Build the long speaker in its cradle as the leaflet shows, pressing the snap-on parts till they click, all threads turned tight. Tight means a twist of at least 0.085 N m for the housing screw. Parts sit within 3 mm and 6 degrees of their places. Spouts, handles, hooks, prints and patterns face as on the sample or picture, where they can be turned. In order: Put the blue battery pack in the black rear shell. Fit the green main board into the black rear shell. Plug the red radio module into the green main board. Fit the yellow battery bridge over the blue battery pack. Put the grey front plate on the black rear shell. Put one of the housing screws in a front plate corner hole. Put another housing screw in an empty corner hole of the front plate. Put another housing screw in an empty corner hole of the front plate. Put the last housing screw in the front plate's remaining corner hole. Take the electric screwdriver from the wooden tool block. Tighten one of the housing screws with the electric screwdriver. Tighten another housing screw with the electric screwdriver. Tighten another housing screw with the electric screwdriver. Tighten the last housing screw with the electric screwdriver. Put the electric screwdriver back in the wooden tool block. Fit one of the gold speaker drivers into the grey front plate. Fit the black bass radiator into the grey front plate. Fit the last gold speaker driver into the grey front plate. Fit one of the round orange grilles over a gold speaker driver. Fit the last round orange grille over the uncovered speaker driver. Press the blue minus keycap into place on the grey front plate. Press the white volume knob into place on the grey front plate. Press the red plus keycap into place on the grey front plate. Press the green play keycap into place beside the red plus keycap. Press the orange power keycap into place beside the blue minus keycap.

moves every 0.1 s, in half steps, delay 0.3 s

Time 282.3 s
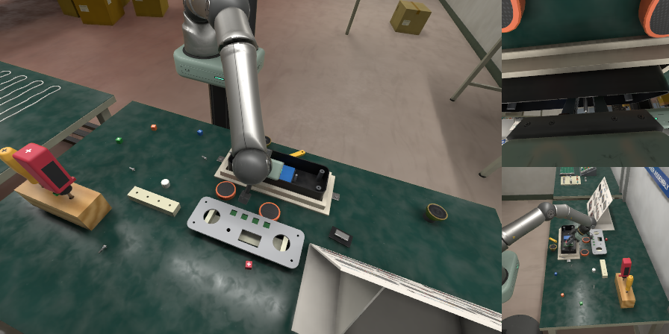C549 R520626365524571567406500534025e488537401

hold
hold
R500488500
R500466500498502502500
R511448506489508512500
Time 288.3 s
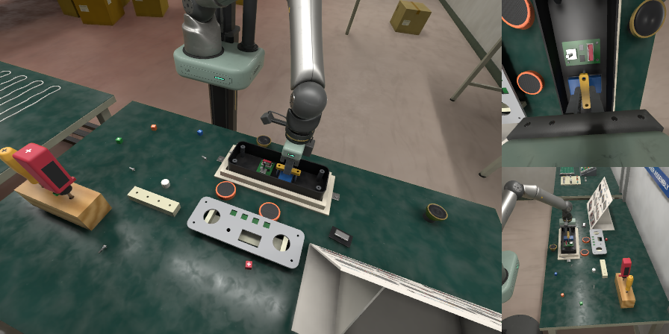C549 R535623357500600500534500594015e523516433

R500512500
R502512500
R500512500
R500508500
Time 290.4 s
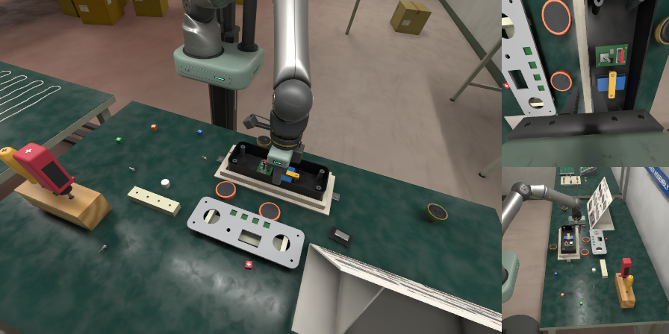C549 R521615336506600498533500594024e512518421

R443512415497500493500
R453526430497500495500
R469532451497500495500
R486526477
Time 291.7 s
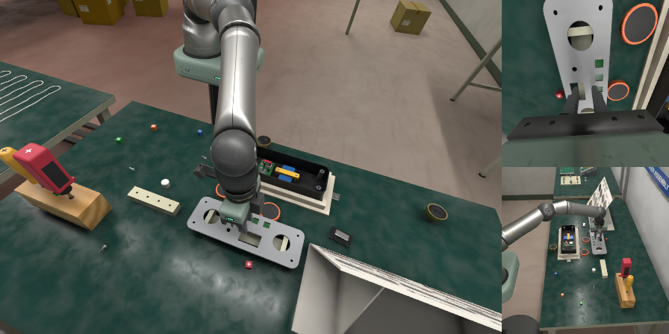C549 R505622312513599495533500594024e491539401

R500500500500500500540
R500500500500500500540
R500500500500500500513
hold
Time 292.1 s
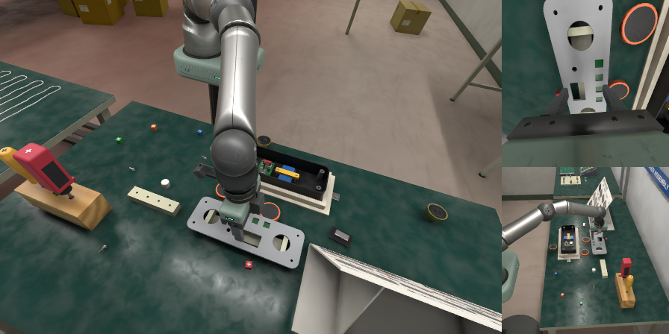C549 R505622312513599495533500594097e491539401

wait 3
R500506500
R500520500
R500530502
R500528502
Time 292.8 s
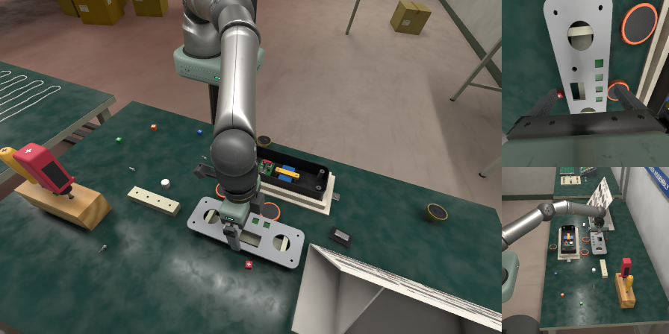C549 R505622312513599495533500594110e491539401

R500518500
hold
hold
hold
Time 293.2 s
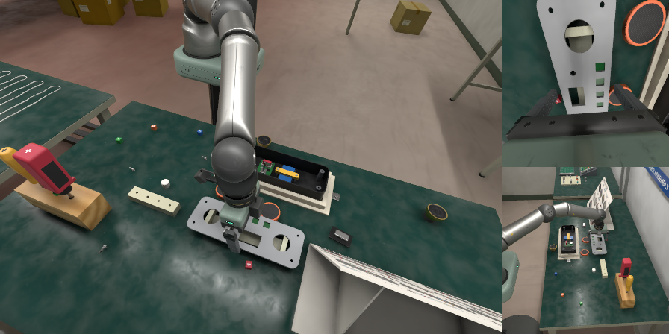C549 R505627312513599495533500594110e491542401

hold
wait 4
R500500500500502500460
R500500500500502500460
R502500500500500500490
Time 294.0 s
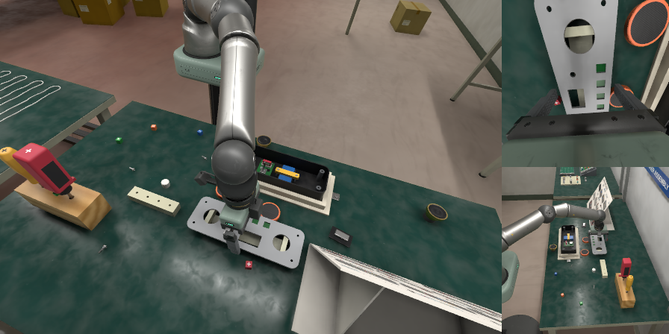C549 R505628312513599495533500594110e491542401

R500500500500500500490
R500494500500500500490
R500476500e507490504
R503454507
R512434521
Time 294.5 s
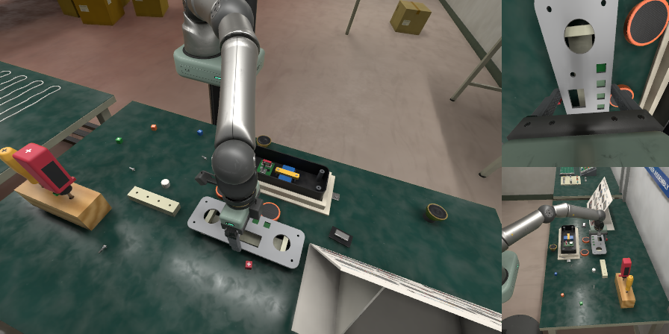C549 R505628312513599495534500594097e491542401

R520426541
R528440563
R536462576
R540480585
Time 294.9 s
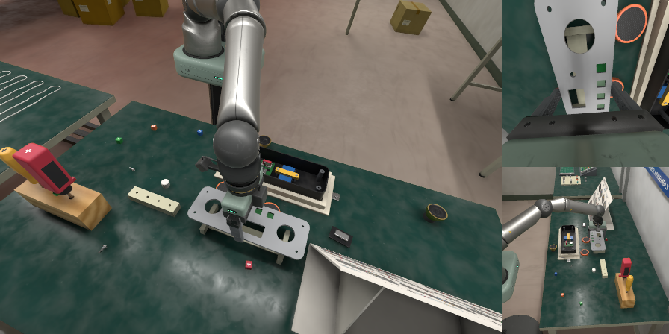C549 R508615317513599495534500594097e496530406

R542488588
R542492588e541446563
R544494588
R544496588
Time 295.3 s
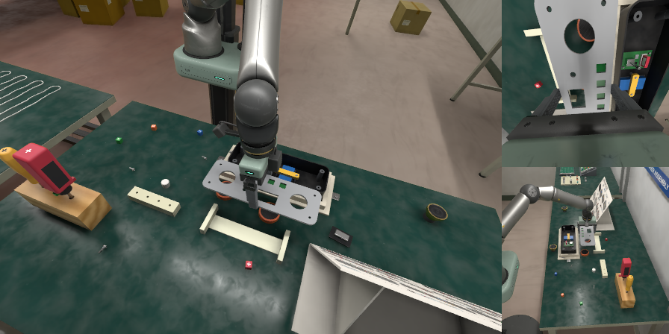C549 R516609335513599495534500594097e505512419

R539502583
R530514565
R520524545
R510522520
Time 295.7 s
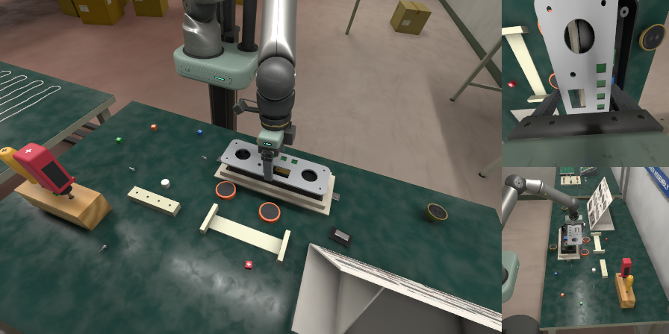C549 R526609356513599495534500594097e512502433

R503516505
R500510500
R500502500
hold
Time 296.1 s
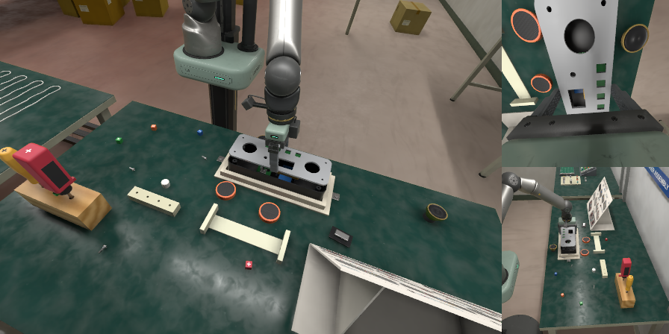C549 R528613360513599495534500594097e514502435

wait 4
R500502500
R500506500
R500508500
R500510500
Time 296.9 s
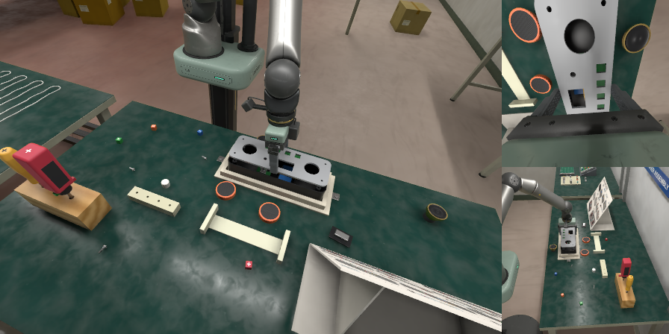C549 R528614360513599495534500594097e514502435

R500510500
R500510498
R500512500
R500512500
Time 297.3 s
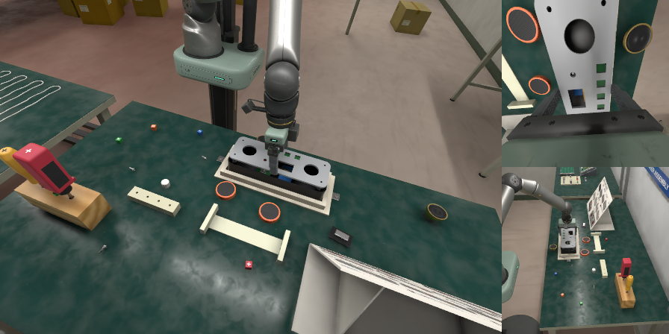C549 R528616360513599495534500594097e514503434

R500510500
R500510500
R500510500
R500508500
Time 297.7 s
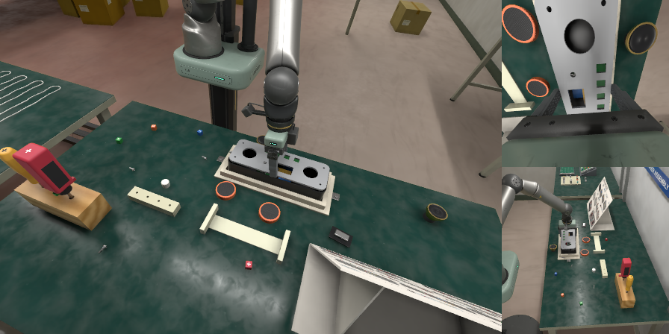C549 R528618360513599495534500594097e514504433

hold
hold
R500500500
hold
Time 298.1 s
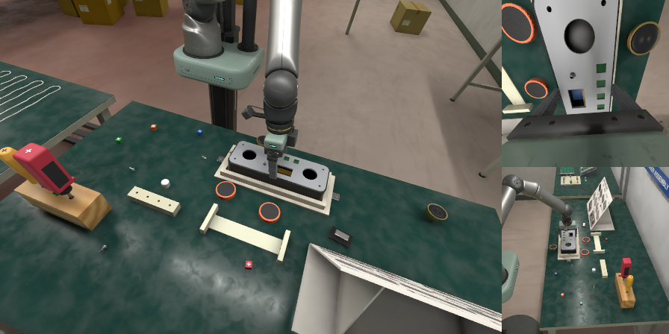C549 R528619360513599495534500594097e514505433

hold
hold
R500500500500500500510
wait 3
R500498500
R494484501
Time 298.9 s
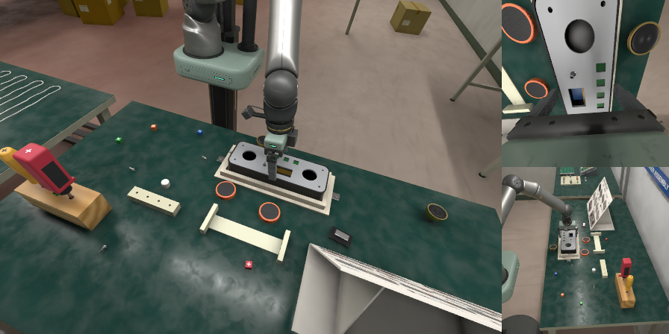C549 R528620360513599495534500594107e514505433

R483470505500502500500
R452468515502506502500
R420478525503512505500
R402488530503516507500
R400498531503516507500
